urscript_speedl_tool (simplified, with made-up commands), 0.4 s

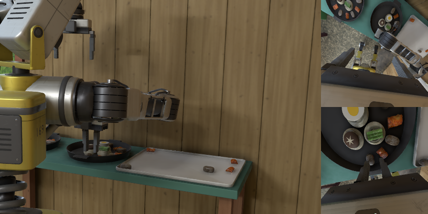R -235 377 1394, 0 100 0, 94 0 -35, 29. L -291 50 1370, 0 100 0, 100 0 -7, 110. Base. Camera 422, 1 16 99, 100 -3 0

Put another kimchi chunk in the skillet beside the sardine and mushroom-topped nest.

right: speedl(in_tool([0.041, 0.217, -0.029, 0.00, 0.07, 0.04]), a=5)
right: rq_move(188)
left: speedl(in_tool([0.000, 0.000, 0.000, 0.00, 0.00, 0.00]), a=5)
left: rq_move(0)
set_base([0.000, 0.000, 0.000])
